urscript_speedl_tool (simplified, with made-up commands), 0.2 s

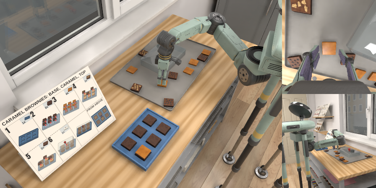R 117 937 972, 0 100 0, 25 0 97, 60. Base. Camera 989, 0 74 67, 100 0 0

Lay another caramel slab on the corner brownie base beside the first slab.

speedl(in_tool([0.001, -0.001, 0.076, 0.05, 0.03, -0.04]), a=5)
rq_move(128)
set_base([0.000, 0.000, 0.00])
